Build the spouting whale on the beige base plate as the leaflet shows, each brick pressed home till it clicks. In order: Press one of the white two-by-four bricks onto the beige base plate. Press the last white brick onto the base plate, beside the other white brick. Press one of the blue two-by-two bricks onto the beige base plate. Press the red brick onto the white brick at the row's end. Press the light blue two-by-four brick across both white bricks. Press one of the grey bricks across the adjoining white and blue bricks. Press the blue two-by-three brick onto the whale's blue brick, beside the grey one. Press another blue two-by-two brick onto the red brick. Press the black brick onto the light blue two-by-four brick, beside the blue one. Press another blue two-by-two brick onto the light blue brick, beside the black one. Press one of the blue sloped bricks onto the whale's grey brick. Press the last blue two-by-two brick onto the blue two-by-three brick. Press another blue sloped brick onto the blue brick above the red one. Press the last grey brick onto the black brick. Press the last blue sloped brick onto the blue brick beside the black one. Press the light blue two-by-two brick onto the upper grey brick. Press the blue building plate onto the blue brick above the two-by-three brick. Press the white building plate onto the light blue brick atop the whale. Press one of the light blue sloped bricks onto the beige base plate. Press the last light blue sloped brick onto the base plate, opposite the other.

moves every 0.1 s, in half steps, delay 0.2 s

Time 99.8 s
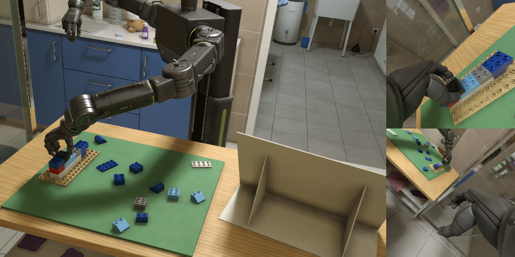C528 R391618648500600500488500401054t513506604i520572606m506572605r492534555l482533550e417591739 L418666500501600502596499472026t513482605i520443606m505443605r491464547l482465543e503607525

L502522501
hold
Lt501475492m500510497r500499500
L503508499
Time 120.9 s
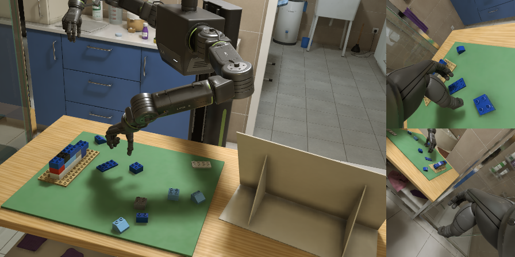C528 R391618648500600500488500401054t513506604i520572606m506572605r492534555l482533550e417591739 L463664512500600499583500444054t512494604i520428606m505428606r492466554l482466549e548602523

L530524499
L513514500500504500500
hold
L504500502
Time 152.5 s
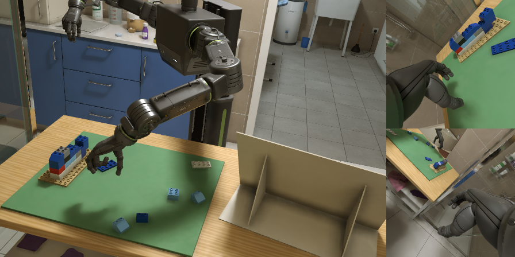C528 R391618648500600500488500401054t513506604i520572606m506572605r492534555l482533550e417591739 L457658474499599485600500492054t513494604i520428605m505428605r492466554l482468550e537599521

L614532427489484499500
L600540438489486499500
L572546455491488500500
L547546472492490498500
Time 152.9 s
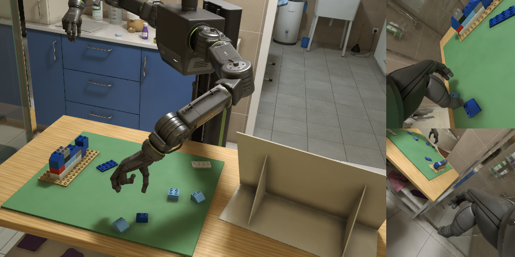C528 R391618648500600500488500401054t513506604i520572606m506572605r492534555l482533550e417591739 L477662461500598479600500501054t513494604i520428605m505428605r492466555l482467550e546601523

L525532486
hold
L504506500
hold
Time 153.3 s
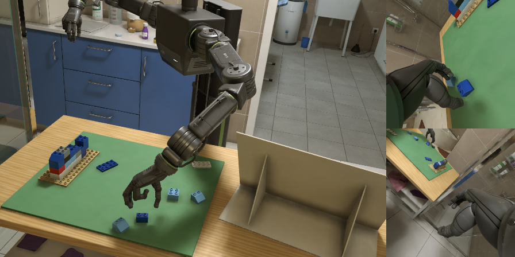C528 R391618648500600500488500401054t513506604i520572606m506572605r492534555l482533550e417591739 L486670454502597475600500507054t513494604i520428605m505428605r492466555l482467550e547603523

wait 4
L499496502
hold
hold
hold
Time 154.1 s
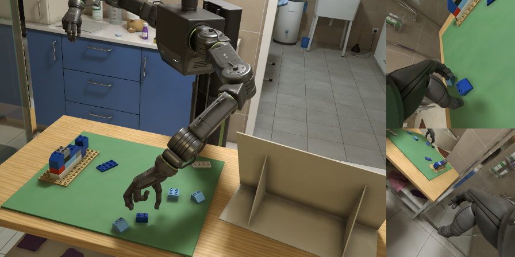C528 R391618648500600500488500401054t513506604i520572606m506572605r492534555l482533550e417591739 L486670454502597475600500508054t513494604i520428605m505428605r492466555l482467550e547604523

L497510501t500497500i500503500m500503500
L494522499t500494500i500505500m500505500
L494538499i500505500m500505500e472514493
L496546500t500495500i500505500m500505500e471514495
L500538500t500496500i500505500m500505500
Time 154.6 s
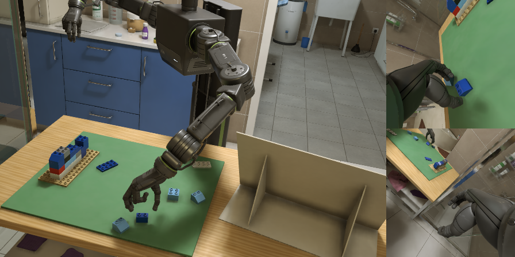C528 R391618648500600500488500401054t513506604i520572606m506572605r492534555l482533550e417591739 L486672454502597475600500508047t513491604i520431605m505431605r492466555l482467550e546604523

Lt500496500i500505500m500505500
Lt500496500i500505500m500505500
Lt500496500i500505500m500505500
Lt500496500i500505500m500505500
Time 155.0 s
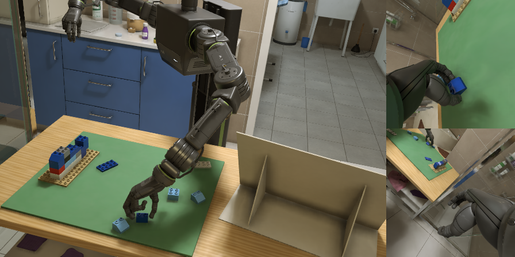C528 R391618648500600500488500401054t513506604i520572606m506572605r492534555l482533550e417591739 L485678453502597475600500508036t513486604i520437605m505437605r492466555l482467550e543606522

Lt500496500i500505500m500505500
Lt500501500i500503500m500501500
Lt500491498i499504499m500504498r500500499
L501496503t501482496i499507498m500507497r500500497l500500498
L501488503t502475493i498510497m500510496l501500498
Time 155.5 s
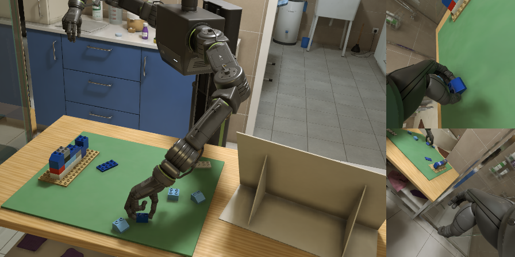C528 R391618648500600500488500401054t513506604i520572606m506572605r492534555l482533550e417591739 L485678453502597474600500508029t513483605i520442606m505442606r492466555l482467550e543606522

L494468508500502500500
L483450516500504500500t502476493i499512497m499512496r500500498l501499498
L459442538500508500500r500500498
L432442560499512502500r500500498l500500498
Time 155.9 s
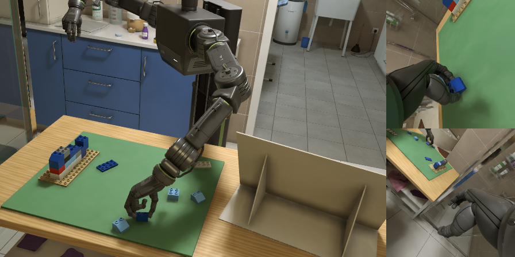C528 R391618648500600500488500401054t513506604i520572606m506572605r492534555l482533550e417591739 L485677454502597475600500507026t513481604i520442605m505442605r492466553l483467548e543605522

L415450576500514500500
L403458586500516500500r500500498l500500498
L400462589500516500500
Re500500500 L396464591499516502500e472480493
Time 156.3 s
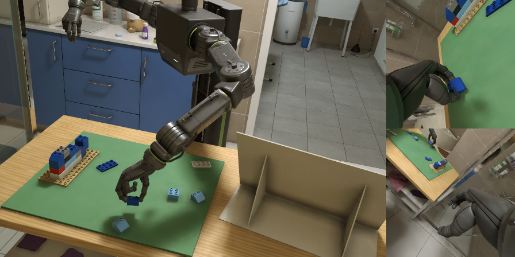C528 R391618648500600500488500401054t513506604i520572606m506572605r492534555l482533550e417591739 L476668461501597474600500502026t512482604i520443605m505443605r492466551l482467546e546602523

L396464591499516502500r500499498l500499499
L396464591502516501500
L398466592502516501500
L399466590502516501500
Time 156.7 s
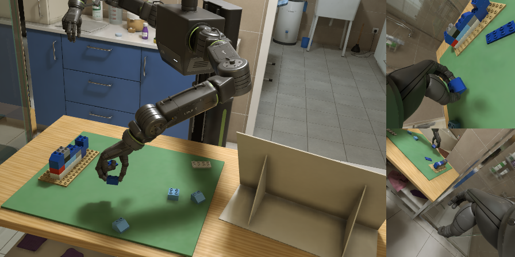C528 R391618648500600500488500401054t513506604i520572606m506572605r492534555l482533550e417591739 L460663475498596474600500494026t512482604i520443605m505443605r492466549l482466544e543599522

L399466590500516500500m500511496r499499499l500499499e436480495
L398466592500516500500e430478496
L396466591500516500500e424474500
L400472589500516500500e420480503
